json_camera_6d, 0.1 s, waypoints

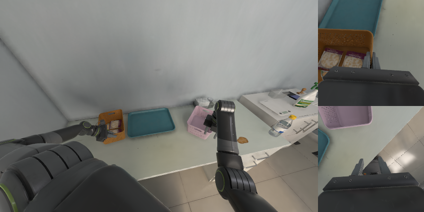R 303 167 625, 0 76 65, 83 36 -42, 44. L -323 214 772, 59 39 71, 34 68 -66, 5. Camera 759, 0 -76 -65
{"right": {"position": [0.303, 0.167, 0.625], "rotation": [0.554, -0.539, 0.634, 0.832, 0.359, -0.423], "gripper": 0.044}, "left": {"position": [-0.323, 0.214, 0.772], "rotation": [0.737, -0.622, -0.265, 0.335, 0.677, -0.656], "gripper": 0.005}}

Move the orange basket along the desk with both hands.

{"right": {"position": [0.303, 0.166, 0.624], "rotation": [0.554, -0.539, 0.635, 0.832, 0.360, -0.422], "gripper": 0.044}, "left": {"position": [-0.323, 0.233, 0.750], "rotation": [0.737, -0.621, -0.266, 0.334, 0.677, -0.656], "gripper": 0.000}}
